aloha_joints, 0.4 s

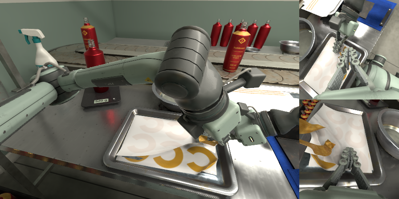R joints 38 54 -43 116 -84 61 -41, 490 -68 22, 11 77 -63, 99 -13 1, 0. L joints 78 21 -68 134 -117 93 58, 401 -85 130, 39 -43 -82, -74 -67 0, 1. Torso joints 251. Camera 152 20 388, 79 19 -58, 23 -97 0
[1.361, 0.361, -1.179, 2.337, -2.039, 1.625, 1.005, 0.01, 0.665, 0.939, -0.748, 2.022, -1.466, 1.066, -0.708, 0.00, 0.251]

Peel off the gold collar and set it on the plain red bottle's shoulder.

[1.441, 0.342, -1.083, 2.292, -1.911, 1.672, 0.990, 0.00, 0.663, 0.930, -0.765, 2.012, -1.487, 1.073, -0.703, 0.00, 0.250]
